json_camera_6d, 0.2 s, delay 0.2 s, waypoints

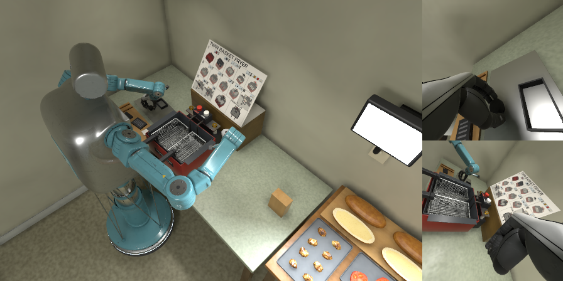R 66 32 1259, 1 62 78, -3 -78 62, 0, tips 21 44 81, 17 48 124, 6 44 75. L -394 -219 1832, 1 62 78, 93 29 -24, 35, tips 15 -22 124, 21 -72 125, 4 -72 125. Base. Camera 2139, -1 -62 -78
{"right": {"position": [0.066, 0.032, 1.259], "rotation": [-1.000, 0.026, -0.010, -0.027, -0.782, 0.622], "gripper": 0.000, "thumb": [0.021, 0.044, 0.081], "index": [0.017, 0.048, 0.124], "middle": [0.006, 0.044, 0.075]}, "left": {"position": [-0.394, -0.219, 1.832], "rotation": [0.379, -0.725, 0.576, 0.926, 0.291, -0.242], "gripper": 0.035, "thumb": [0.015, -0.022, 0.124], "index": [0.021, -0.072, 0.125], "middle": [0.004, -0.072, 0.125]}, "base": [0.000, 0.000, 0.000]}

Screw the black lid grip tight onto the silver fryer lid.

{"right": {"position": [0.067, 0.032, 1.259], "rotation": [-0.999, 0.031, -0.012, -0.032, -0.787, 0.616], "gripper": 0.000, "thumb": [0.021, 0.044, 0.081], "index": [0.017, 0.048, 0.125], "middle": [0.006, 0.044, 0.075]}, "left": {"position": [-0.394, -0.219, 1.832], "rotation": [0.139, -0.775, 0.617, 0.990, 0.102, -0.095], "gripper": 0.034, "thumb": [0.016, -0.022, 0.124], "index": [0.021, -0.071, 0.125], "middle": [0.004, -0.072, 0.125]}, "base": [0.000, 0.000, 0.000]}
